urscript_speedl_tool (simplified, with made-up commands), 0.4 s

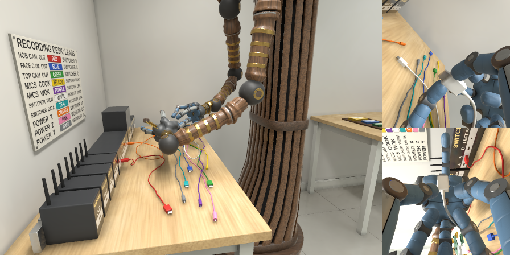R -81 260 1174, -76 16 -62, 54 69 -48, 38, tips 0 -29 179, 29 0 179, 0 29 179, -29 0 179. L -144 270 1143, -16 -7 98, -13 -99 -9, 16, tips 0 23 162, 116 0 177, 0 -12 162, -129 0 171. Base. Camera 436, -1 25 97, 100 3 0

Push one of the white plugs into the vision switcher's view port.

right: speedl(in_tool([-0.007, -0.017, 0.075, 0.06, 0.02, 0.01]), a=5)
right: rq_move(205)
right: set_thumb([0.000, 0.000, 0.000])
right: set_index([0.000, 0.000, 0.000])
right: set_middle([0.000, 0.000, 0.000])
right: set_ring([0.000, 0.000, 0.000])
left: speedl(in_tool([0.000, -0.001, -0.001, -0.07, 0.00, -0.07]), a=5)
left: rq_move(253)
left: set_thumb([0.000, 0.000, 0.000])
left: set_index([0.000, 0.000, 0.000])
left: set_middle([0.000, 0.000, 0.000])
left: set_ring([0.000, 0.000, 0.000])
set_base([0.000, 0.000, 0.000])
